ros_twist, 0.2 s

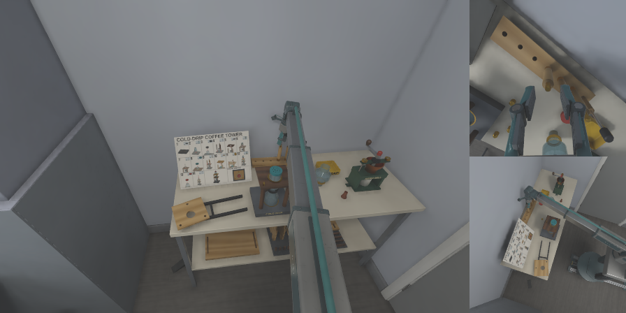R 1038 -242 182, 8 7 -99, 64 -77 0, 38. Camera 39 160 921, 76 -9 -64, -11 -99 0

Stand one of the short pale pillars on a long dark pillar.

twist: {linear: {x: 0.000, y: 0.001, z: -0.107}, angular: {x: 0.00, y: 0.00, z: 0.00}}
gripper: {position: 0.038}
